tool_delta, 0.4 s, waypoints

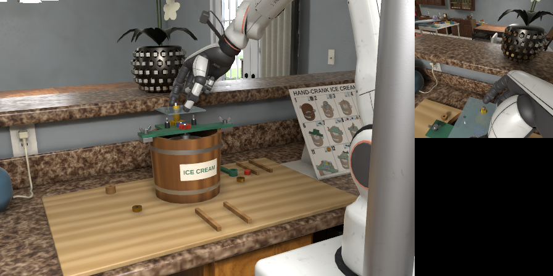R -78 169 1121, -45 86 -22, -44 0 90, 56, tips 22 15 177, 22 119 178, 9 64 88, -14 61 80, -31 59 72. Base. Camera 430, -1 24 97, 100 3 0

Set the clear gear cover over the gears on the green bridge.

R498500504500500500485t501528496i502472497m500500500r500500500l501500500 B500500500
